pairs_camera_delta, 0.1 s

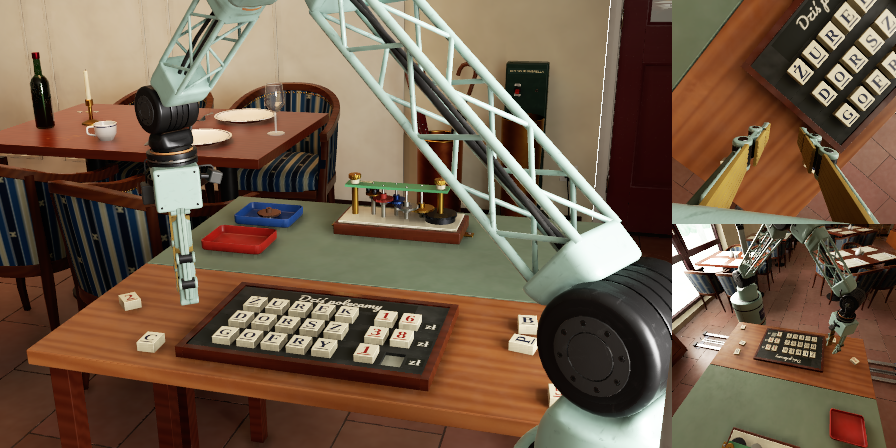R -281 115 1563, 5 95 32, 27 29 -92, 56. Base. Camera 690, -2 -94 -33

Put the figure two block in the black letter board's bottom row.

position x=-62 y=-7 z=+36 rotation rx=+0.6 ry=-6.1 rz=-0.5
